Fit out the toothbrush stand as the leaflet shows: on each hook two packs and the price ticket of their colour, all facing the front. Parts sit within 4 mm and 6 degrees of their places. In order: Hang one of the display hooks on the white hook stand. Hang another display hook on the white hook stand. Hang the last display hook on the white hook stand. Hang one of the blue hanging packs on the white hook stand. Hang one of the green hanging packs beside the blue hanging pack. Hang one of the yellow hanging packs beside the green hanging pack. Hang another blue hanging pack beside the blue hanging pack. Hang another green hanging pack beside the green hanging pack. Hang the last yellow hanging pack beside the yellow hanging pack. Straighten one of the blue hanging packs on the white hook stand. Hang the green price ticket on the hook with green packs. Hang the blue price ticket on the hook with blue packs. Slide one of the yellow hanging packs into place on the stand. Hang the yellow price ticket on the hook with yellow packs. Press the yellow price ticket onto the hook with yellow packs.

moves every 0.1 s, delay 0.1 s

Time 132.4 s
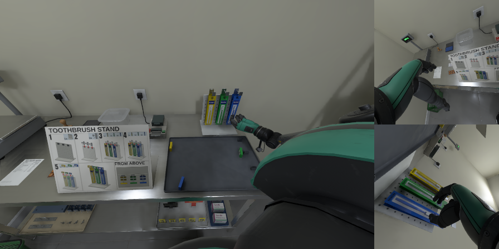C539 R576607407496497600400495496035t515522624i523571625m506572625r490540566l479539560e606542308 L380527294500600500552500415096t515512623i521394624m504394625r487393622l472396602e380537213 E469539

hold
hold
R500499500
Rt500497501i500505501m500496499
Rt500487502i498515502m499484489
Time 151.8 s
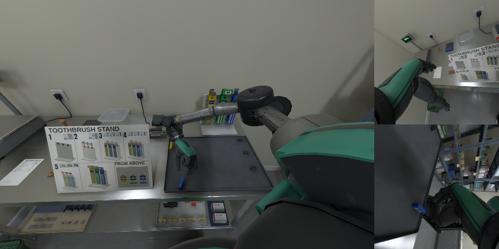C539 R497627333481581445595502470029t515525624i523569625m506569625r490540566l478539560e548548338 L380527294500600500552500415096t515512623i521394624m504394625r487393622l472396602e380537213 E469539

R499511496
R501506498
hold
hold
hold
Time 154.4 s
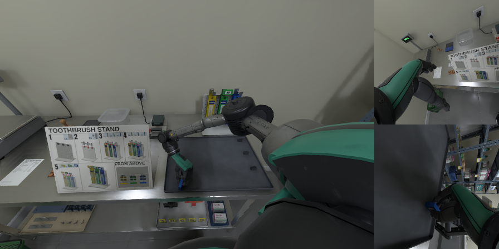C539 R495641329483582446596501471008t515535624i524558625m506558625r490540566l479539559e542554336 L380527294500600500552500415096t515512623i521394624m504394625r487393622l472396602e380537213 E469539

Ri499493497r500500497l501500497
R500497499m499493497r500500497
R500493500t501515495r500500497l500500498
R501484501r500500497l500500498
R502476502500499501500r500500497l500500498
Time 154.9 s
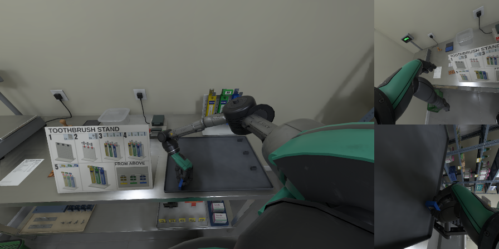C539 R495638329483582446596501471007t515536624i524558625m506558625r490540561l479540556e544553336 L380527294500600500552500415096t515512623i521394624m504394625r487393622l472396602e380537213 E469539

R508470507502495504500
R514468514504491507500t502515495r500501497l500501498
R522468523506487510500
R528470529507484513500
R531471532508481514500r499501499l500501498
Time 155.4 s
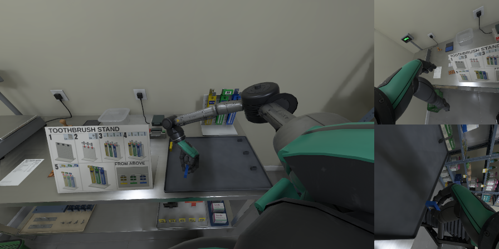C539 R506621340479584450598520493007t515536624i524558625m506558625r490541557l479541553e559541337 L380527294500600500552500415096t515512623i521394624m504394625r487393622l472396602e380537213 E469539

R531471533508479513500
R531470534508478511500
R531470534509478509500r500501499
R531470534509477507500e531485487
R530470534509476505500
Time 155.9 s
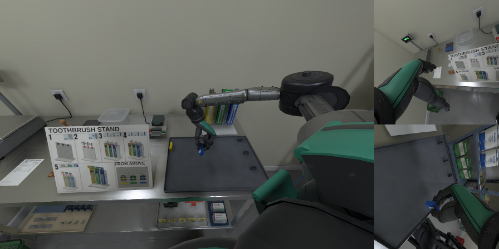C539 R521607356482587455588535532007t515536624i524558625m506558625r490542556l478541551e579533331 L380528294500600500552500415096t515512623i521394624m504394625r487393622l472396602e380537213 E469539

R530470534509476503500
R531471533509476501500
R531469534509476499500
R530468535508476497500
R530469535508476495500
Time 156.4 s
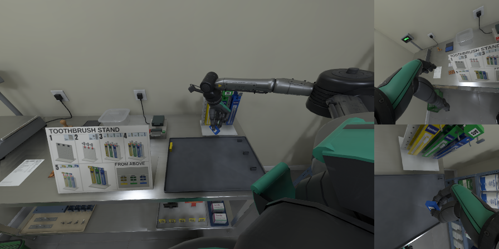C539 R538591375498593464564528571007t515536624i524558625m506558625r490542556l478541551e591530324 L380528294500600500552500415096t515512623i521394624m504394625r487393622l472396602e380538212 E469539

R531469535508476494500
R531468535508477492500
R531468536507477490500
R531469535507478488500
R531469535507479486500
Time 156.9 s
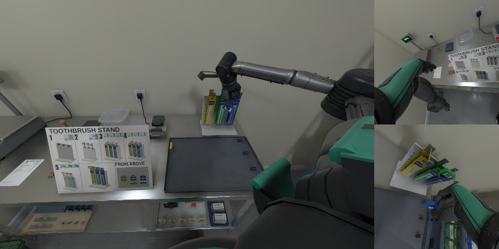C539 R557573396528595484528508596007t515536624i524558625m506558625r490542556l478541551e596529320 L380528294500600500552500415096t515512623i521394624m504394625r487393622l472396602e380538212 E469539

R530470535506480485500
R530470535505481484500
R528475534504483484500
R524482532504486485500
R515495528503490489500
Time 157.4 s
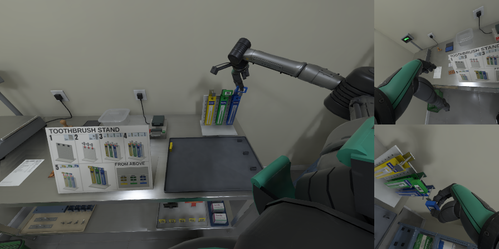C539 R572561413553585501501498600007t515536624i524558625m506558625r490542556l478541551e596528320 L380528294500600500552500415096t515512623i521394624m504394625r487393622l472396602e380538212 E469539

R507506523502494494500
R502511516e493497505
R499510510
R499505505
hold
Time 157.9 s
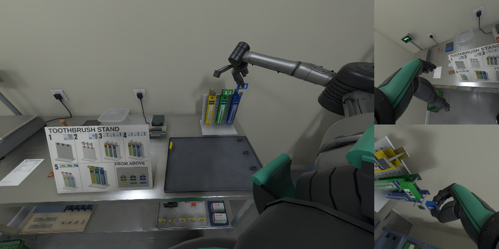C539 R574563420557582505496497600007t515536624i524558625m506558625r490542556l478541551e593527322 L380527294500600500552500415096t515512623i521394624m504394625r487393622l472396602e380537213 E469539

hold
hold
R501502499501500500500
R502505498
R502507497501500499500i498492497r500501499
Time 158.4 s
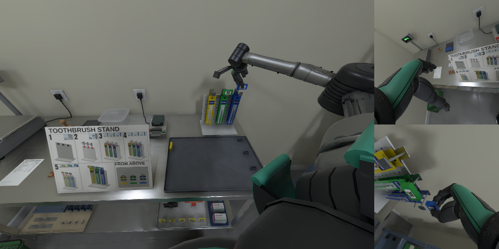C539 R574565420557582506496496600007t515536624i524558625m506558625r490542556l478541551e594527322 L380527294500600500552500415096t515512623i521394624m504394625r487393622l472396602e380537213 E469539

R502509497501500499500
R502509498
R501509500
R500507500
R499504500
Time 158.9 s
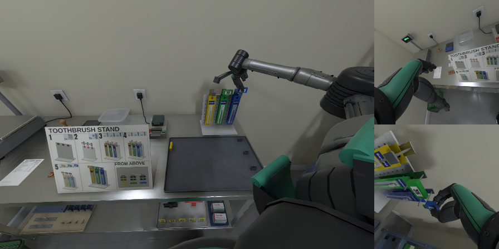C539 R575569419558581507496495600007t515536624i523558625m506558625r490543556l478541551e595529321 L380527294500600500552500415096t515512623i521394624m504394625r487393622l472396602e380537213 E469539

R500501500
R500500500
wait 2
R500502500
R500503501
R500504502501501500500
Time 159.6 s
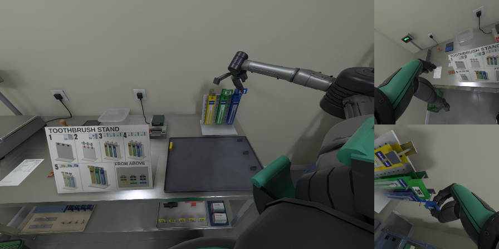C539 R575570420558581507496495600007t515536624i523558625m506558625r490543556l478541551e594529321 L380527294500600500552500415096t515512623i521394624m504394625r487393622l472396602e380537213 E469539

R500504501
hold
hold
hold
Rt502511496i499494498m500495498
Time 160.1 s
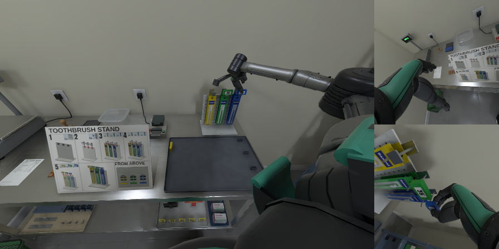C539 R575571420558581507496494600007t515536624i523558625m506558625r490543556l478541551e594529321 L380527294500600500552500415096t515512623i521394624m504394625r487393622l472396602e380537213 E469539

Rt501504499i500498499m500498499
R500500501t500499500i500501500m500501500
Rt500499500i500502500m500502500
Rt500499500i500502500m500502500
Rt500498500i500503500m500503500
Rt500495500i500506500m500506500r500499501l500499501
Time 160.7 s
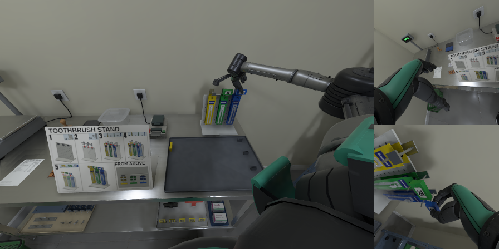C539 R575571420558581507496494600013t515533624i523560625m506560625r490543556l478541551e594529321 L380527294500600500552500415096t515512623i521394624m504394625r487393622l472396602e380537213 E469539

Rt500491499i500508500m500508500r500499502l501498503
Rr500498506l501498505
Rt500496500r500499504
R500500500
R501501503499500501500r500498503l500500502
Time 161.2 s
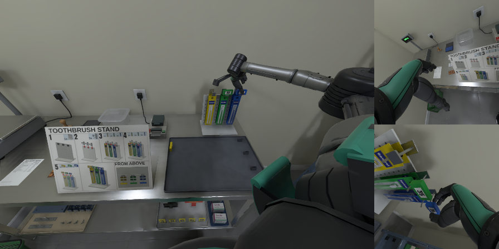C539 R575571420558581507496494600029t515524624i523568625m506568625r490541561l479539556e594529321 L380527294500600500552500415096t515512623i521394624m504394625r487393622l472396602e380537213 E469539

R501502506498500501500r500498503
R501502508498500501500r500499503l500500502
R500501507499500501500r500500502l500500502
R500500504
Rr500501501l501500502
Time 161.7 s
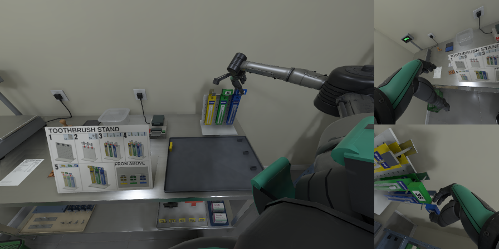C539 R575572423557582505497497600029t515524624i523568625m506568625r490539564l478539558e592528323 L380527294500600500552500415096t515512623i521394624m504394625r487393622l472396602e380537213 E469539

Rt501502500r500501501
R500500500r500501501
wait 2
R500500500
R500500498
R500498497t501502499
R500493496
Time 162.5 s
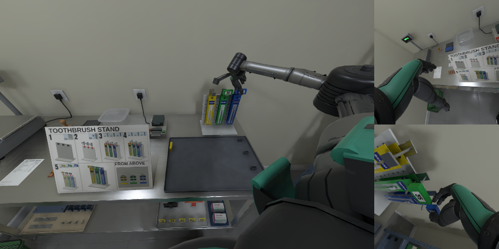C539 R575572423557582505497496600029t515525625i523568625m506568625r490540566l479539560e592529323 L380527294500600500552500415096t515512623i521394624m504394625r487393622l472396602e380537213 E469539

R500488495t500502500
R501481492t500501500
R500476489t499500500
R495475487500499503500t499499500
R489477487500499507500
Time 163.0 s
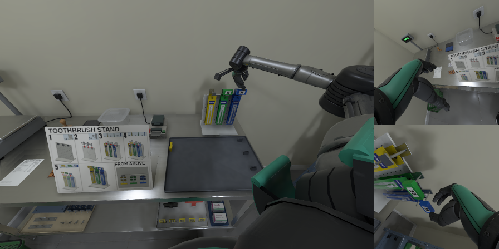C539 R575564419556583505496496600027t515526624i523568625m506568625r490540566l479539560e595528320 L380527294500600500552500415096t515512623i521394624m504394625r487393622l472396602e380537213 E469539

R481485494499498513500
R475493501499497519500
R473499506499498522500
R478503507498499523500
R484504507498500523500
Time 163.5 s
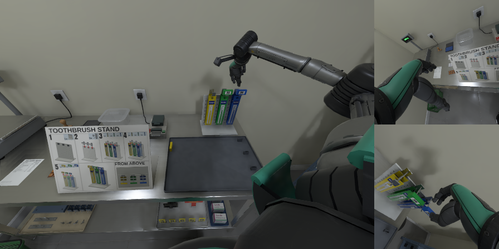C539 R562559418529595506494496600028t515526624i523568625m506568625r490540566l479539560e595527320 L380527294500600500552500415096t515512623i521394624m504394625r487393622l472396602e380537213 E469539

R491504505499501521500
R496503503499501517500
R499503501499501511500
R499501501500501506500
R499500500500500502500
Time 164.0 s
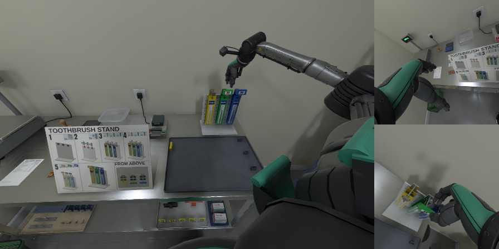C539 R558561420500600504496496600028t515526624i523568625m506568625r490540566l479539560e597528319 L380527294500600500552500415096t515512623i521394624m504394625r487393622l472396602e379537213 E469539

hold
hold
R500503500
R500507501
R500512501501500500500
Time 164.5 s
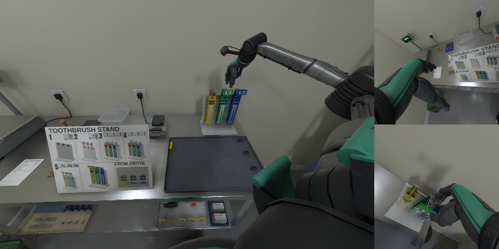C539 R557562420499600503496496600028t515526624i523568625m506568625r490540566l479539560e597529319 L380527294500600500552500415096t515512623i521394624m504394625r487393622l472396602e380537213 E469539

R500515501
R500516500
R500515500
R500511500
R500506500
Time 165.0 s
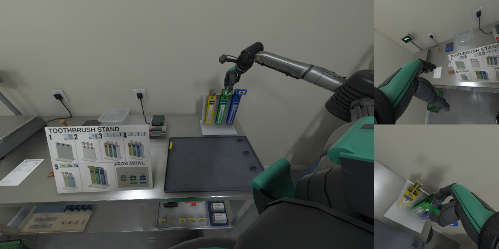C539 R557570420499600504496496600028t515526624i523568625m506568625r490540566l479539560e597530318 L380527294500600500552500415096t515512623i521394624m504394625r487393622l472396602e380537213 E469539

hold
R500501499
hold
R500500500
hold
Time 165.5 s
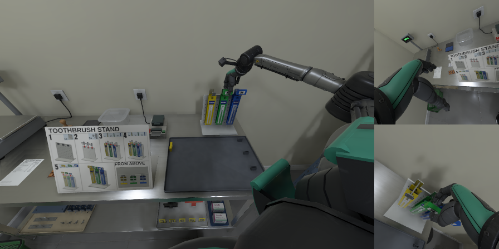C539 R557571420499600504496496600028t515526624i523568625m506568625r490540566l479539560e598530318 L380527294500600500552500415096t515512623i521394624m504394625r487393622l472396602e380537213 E469539

R500501503
R500503505
R500503506
R500501505
R500500503
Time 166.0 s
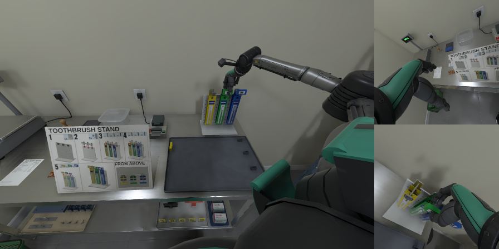C539 R557572422499600504496496600028t515525624i523568625m506568625r490540566l479539560e596530320 L380527294500600500552500415096t515512623i521394624m504394625r487393622l472396602e380537213 E469539

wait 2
Rt501501500
R500499499
R500499498
R500497496
R500491495
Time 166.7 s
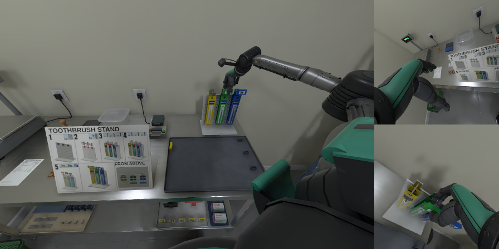C539 R557572422499600504496496600028t515525624i523568625m506568625r490540566l479539560e597530319 L380527294500600500552500415096t515512623i521394624m504394625r487393622l472396602e380537213 E469539

R500483494
R500476489
R501473484
R501475484
R501482486
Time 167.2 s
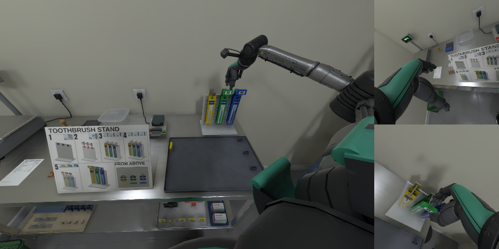C539 R558560416499600505496495600028t515525624i523568625m506568625r490540566l479539560e600530316 L380527294500600500552500415096t515512623i521394624m504394625r487393622l472396602e380537213 E469539

R500491491
hold
R500500500
hold
B500500501
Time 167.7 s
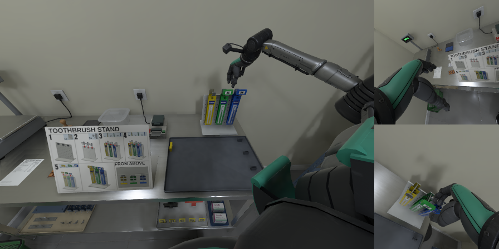C539 R558558413499600504496496600028t515525624i523568625m506568625r490540566l479539560e601530315 L380527294500600500552500415096t515512623i521394624m504394625r487393622l472396602e380537213 E469539

B500502510
B501506527
B501510544
B500512556
B500513561
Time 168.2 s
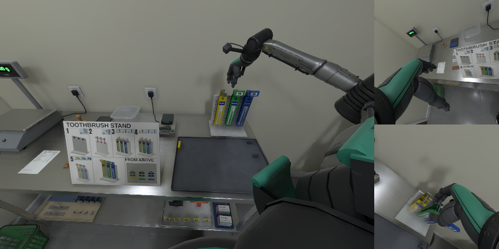C539 R558558413499600504496496600028t515525624i523568625m506568625r490540566l479539560e600530315 L380527294500600500552500415096t515512623i521394624m504394625r487393622l472396602e379537212 E469539

B501512558
B501510548
B500506533
B500503517
B501502515
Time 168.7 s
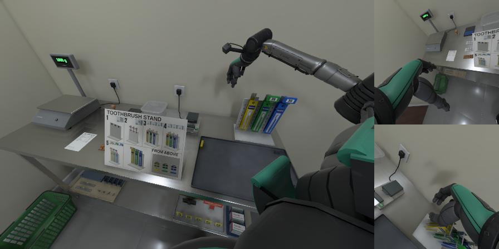C539 R558558413500600504496496600028t515525624i523568625m506568625r490540566l479539560e601530316 L380528294500600500552500415096t515512623i521394624m504394625r487393622l472396602e380537213 E469539

B503504528
B505506545
B507508556
B507508561
B506508559
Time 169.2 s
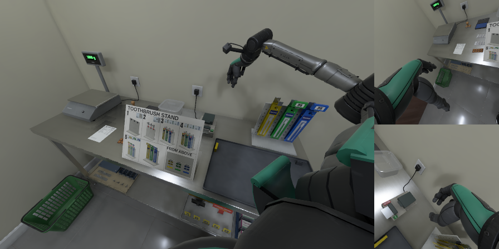C539 R558558413499600504496496600028t515525624i523568625m506568625r490540566l479539560e601530315 L380528294500600500552500415096t515512623i521394624m504394625r487393622l472396602e380537212 E469539

B505507549
B504505534
B502502516
hold
hold
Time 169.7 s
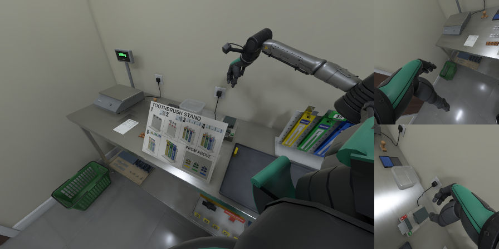C539 R558558413500600504496496600028t515525624i523568625m506568625r490540566l479539560e601530315 L380527294500600500552500415096t515512623i521394624m504394625r487393622l472396602e380537213 E469539

hold
hold
hold
hold
hold
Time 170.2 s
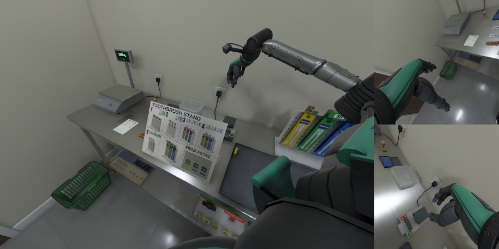C539 R558558413499600504496496600028t515525624i523568625m506568625r490540566l479539560e601530315 L380527294500600500552500415096t515512623i521394624m504394625r487393622l472396602e380537213 E469539

hold
Ri500501501
Rt500496501i500506502m500497498
Rt499485502i497518503m499484486
Rt499472501i496528500m499476469
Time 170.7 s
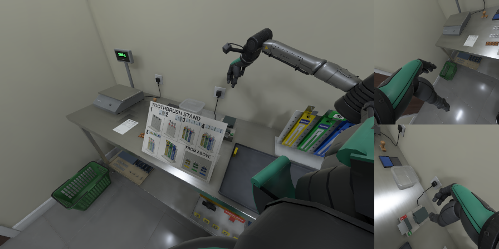C539 R558558413499600504496496600033t515521625i523575627m505563621r490540566l479539560e601530315 L380527294500600500552500415096t515512623i521394624m504394625r487393622l472396602e380537213 E469539

Rt500468498i493530497m500480458
Rt501476497i494520496m501492468
Rm501499480
Rm501500492
hold
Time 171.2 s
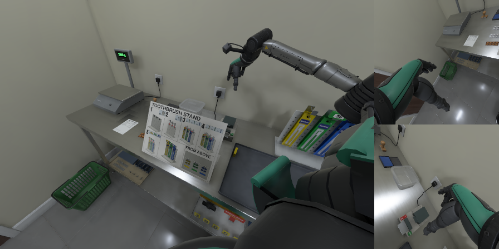C539 R558558413499600504496496600071t516488623i515605624m506544576r490540566l479539560e601530315 L380527294500600500552500415096t515512623i521394624m504394625r487393622l472396602e380537213 E469539

R501499500500501500500t500502501i500498501
R506498499499504500500t499508501i499492501
R514496499498509500500t499513501i499489501
R525493499496516501500t500513501i500488501
R535491499495522501500i500487500
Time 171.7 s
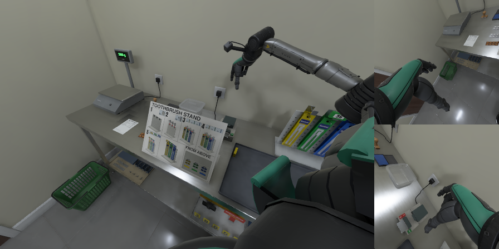C539 R563556413499600501509499600055t515499625i515594625m506543575r490540566l479539560e601530315 L380527294500600500552500415096t515512623i521394624m504394625r487393622l472396602e380537213 E469539

R541492498495525501500t500504499i500494500
R543494497495526501500t500502498i500496500
R544496496495527500500t499501499i500499500
R544499495495528500500t500502500i501492500m500500499r500500499l500500499
R544502493496528500500i500498500r499500500
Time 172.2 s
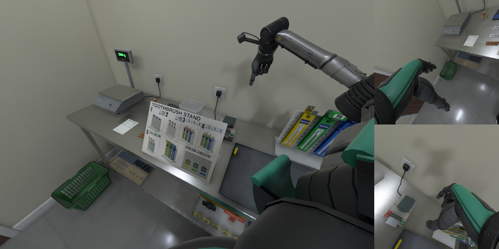C539 R586554411495600493554508584044t515505624i515585625m506543575r490540566l479539560e600529316 L380527294500600500552500415096t515512623i521394624m504394625r487393622l472396602e380537213 E469539

R544504491497527500500i500499500
R543505489498527500500t500508500i500495500m500500499r500500499
R542506487498527500500t500501500i500501500m500500501r500500501
R543505486499527500500i500501500m500500501
R544503486499527499500t500500499i500504500r500500501l500500501
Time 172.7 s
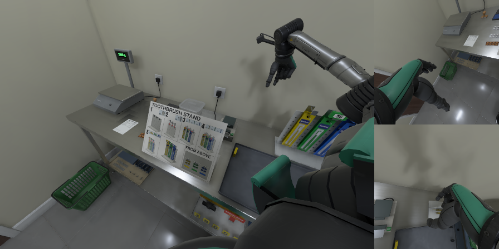C539 R608557405490599493587512547040t515508625i515582625m506543574r490540566l479539559e601529315 L380527294500600500552500415096t515512623i521394624m504394625r487393622l472396602e380537213 E469539

R545501486499527499500t500501500
R545500487500527499500t500502500
R545500486500526499500
R544502485500526498500
R541505483501527498500
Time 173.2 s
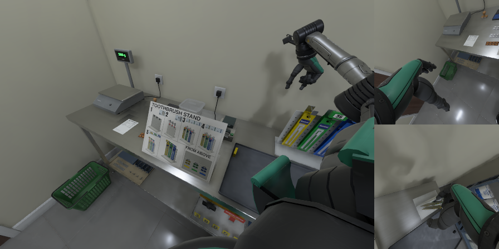C539 R632557397489599498599511500039t515510624i515584625m506544575r490540566l479539560e599528316 L380527294500600500552500415096t515512623i521394624m504394625r487393622l472396602e380537213 E469539

R538509481501527498500
R533513477500526497500
R528515476500524497500
R520513480500518498500
R513510486500512499500
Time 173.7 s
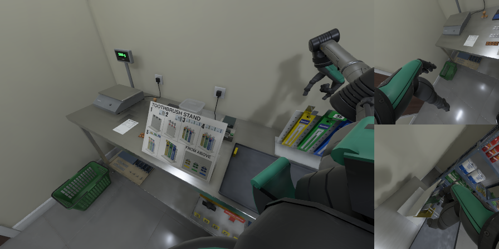C539 R648564386492600503590508458039t515510624i515584625m506544575r490540566l479539560e599529317 L380527294500600500552500415096t515512623i521394624m504394625r487393622l472396602e380537213 E469539

R506505493500506499500
hold
hold
hold
hold
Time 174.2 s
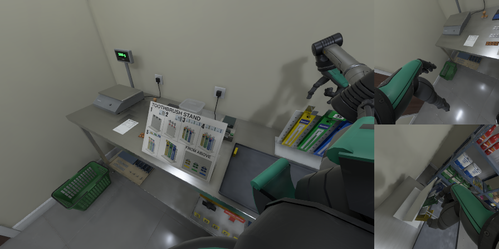C539 R650565385493600503588508453039t515510624i515584625m506544575r490540566l479539560e599529317 L380527294500600500552500415096t515512623i521394624m504394625r487393622l472396602e380537213 E469539

R499504499t500501500i500498500
R499509499499501499500t500506500i500493500m500500498r500500499l500500499
R499516498499501497500t500501500i500498500m500500499r500500499
R498521498499500496500t500508500i500493500m500500499
R498524498499500497500t500499500i500502500m500500501r500500501l501500500
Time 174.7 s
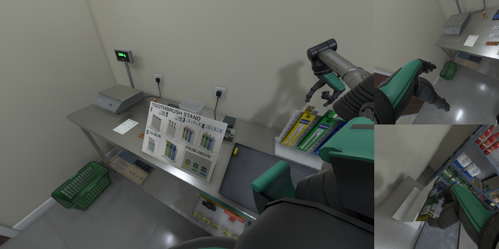C539 R649572384497600502588504453033t515513625i515580626m506544573r490540565l478539559e602532314 L380527294500600500552500415096t515512623i521394624m504394625r487393622l472396602e380537213 E469539

R499522499499500498500r500500501
R499518499i500504500
R500514500
R500510500
R500505500
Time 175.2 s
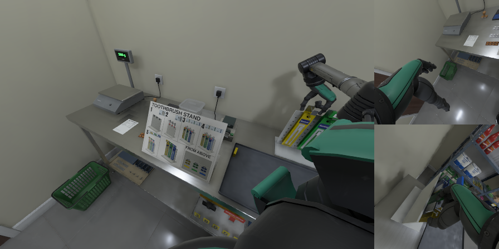C539 R649581384499600501588501452035t515512625i515582626m506544574r490540566l479539559e602534313 L380527294500600500552500415096t515512623i521394624m504394625r487393622l472396602e380537213 E469539

R499502500
hold
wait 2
Rt500506500i500495500
hold
Ri500495500
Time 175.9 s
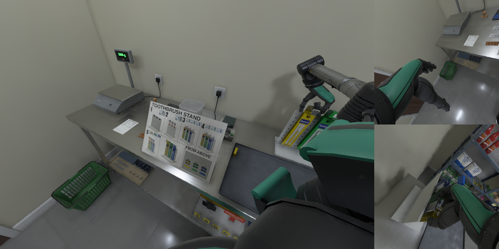C539 R649581384499600501588502452032t515514625i515579626m506544574r490540566l479539559e603534313 L380527294500600500552500415096t515512623i521394624m504394625r487393622l472396602e380537213 E469539

Rt500504500i500495500
Rt500504500i500495500
Ri500495500
Rt500501499i500498499
Rt500505499i500495499m500500498r500500498l500500499
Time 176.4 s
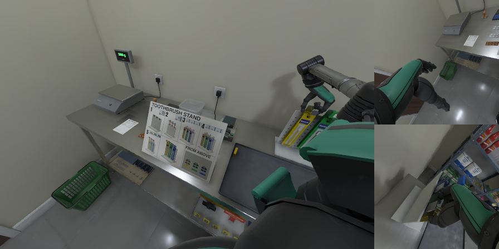C539 R649581384499600501588502452024t516519625i515572626m506544574r490540566l479539559e603534313 L380527294500600500552500415096t515512623i521394624m504394625r487393622l472396602e380537213 E469539

Rt500503499i500497499m500500497r500500497l500500497
Rt500504500m500500497
Rt500504500i500498500m500500497r500500497
R501499500m500500497r500501498l500501498
R500498499r500501498
